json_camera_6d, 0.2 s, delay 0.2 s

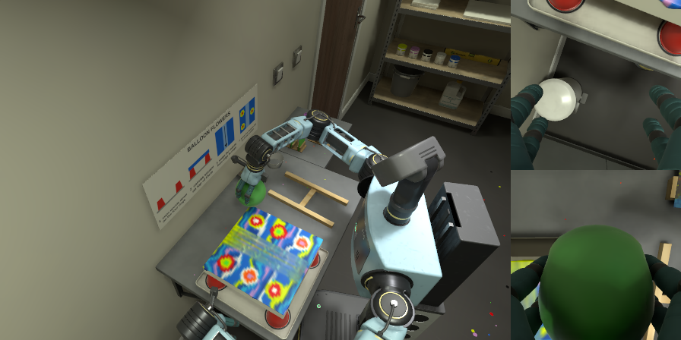R -20 71 1169, -14 62 77, 52 -62 59, 77, tips 19 -45 131, 19 48 131, -19 50 130, -19 -49 131. L -114 438 894, 6 47 88, 98 14 -14, 100, tips 19 58 131, 19 -58 131, -19 -58 131, -19 58 131. Base. Camera 1095, -1 -70 -71
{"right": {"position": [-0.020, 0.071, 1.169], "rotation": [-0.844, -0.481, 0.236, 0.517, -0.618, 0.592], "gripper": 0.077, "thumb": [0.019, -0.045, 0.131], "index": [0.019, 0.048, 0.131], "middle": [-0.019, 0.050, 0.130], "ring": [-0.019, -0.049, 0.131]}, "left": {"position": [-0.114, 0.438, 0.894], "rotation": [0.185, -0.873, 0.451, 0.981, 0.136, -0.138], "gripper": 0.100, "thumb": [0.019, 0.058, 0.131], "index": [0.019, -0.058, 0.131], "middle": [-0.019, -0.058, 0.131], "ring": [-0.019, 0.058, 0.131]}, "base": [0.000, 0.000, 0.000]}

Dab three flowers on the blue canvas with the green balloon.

{"right": {"position": [-0.060, 0.164, 1.077], "rotation": [-0.844, -0.481, 0.235, 0.516, -0.613, 0.598], "gripper": 0.061, "thumb": [0.019, -0.040, 0.132], "index": [0.019, 0.040, 0.132], "middle": [-0.019, 0.041, 0.131], "ring": [-0.019, -0.042, 0.132]}, "left": {"position": [-0.114, 0.438, 0.894], "rotation": [0.185, -0.874, 0.450, 0.981, 0.137, -0.137], "gripper": 0.100, "thumb": [0.019, 0.058, 0.131], "index": [0.019, -0.057, 0.131], "middle": [-0.019, -0.058, 0.131], "ring": [-0.019, 0.058, 0.131]}, "base": [0.000, 0.000, 0.000]}
